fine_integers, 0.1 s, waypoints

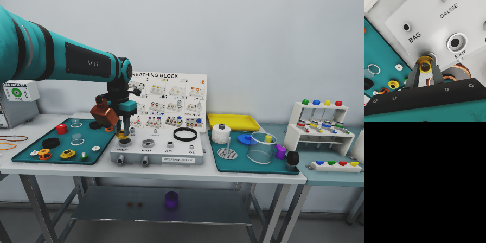R 581 -225 104, 0 1 -100, -61 -79 -1, 29. Camera -76 -241 436, 86 -29 -41, -30 -95 4
58115,-22491,10423,-29645,10180,11,2893

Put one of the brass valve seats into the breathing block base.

57461,-23189,9973,-29661,10275,38,0
